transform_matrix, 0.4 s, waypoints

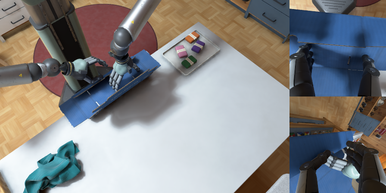R 342 -10 891, 22 77 -60, -41 63 65, 41, tips 0 -28 144, 23 31 147, 0 31 147, -23 30 147. L 420 72 837, 1 -1 -100, 0 100 -1, 126, tips 0 76 144, 23 -74 146, 0 -75 147, -23 -74 146. Base. Camera 1003 -242 1841, -39 28 -88, 64 77 -4
right matrix: -0.883 -0.415 0.220 0.342 -0.107 0.633 0.766 -0.010 -0.457 0.653 -0.604 0.891; gripper: 0.041; thumb: 0.000 -0.028 0.144; index: 0.023 0.031 0.147; middle: 0.000 0.031 0.147; ring: -0.023 0.030 0.147
left matrix: -1.000 -0.001 0.007 0.420 -0.001 1.000 -0.006 0.072 -0.007 -0.006 -1.000 0.837; gripper: 0.126; thumb: 0.000 0.076 0.144; index: 0.023 -0.074 0.146; middle: 0.000 -0.075 0.147; ring: -0.023 -0.074 0.146
base: 0.000 0.000 0.000

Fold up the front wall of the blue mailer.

right matrix: -0.884 -0.411 0.223 0.345 -0.104 0.638 0.763 -0.011 -0.456 0.651 -0.607 0.889; gripper: 0.052; thumb: 0.000 -0.038 0.145; index: 0.023 0.031 0.146; ring: -0.023 0.031 0.147
left matrix: -1.000 0.004 0.004 0.419 0.004 1.000 -0.001 0.072 -0.004 -0.001 -1.000 0.828; gripper: 0.118; thumb: 0.000 0.066 0.148; index: 0.023 -0.070 0.148; middle: 0.000 -0.071 0.148; ring: -0.023 -0.072 0.147
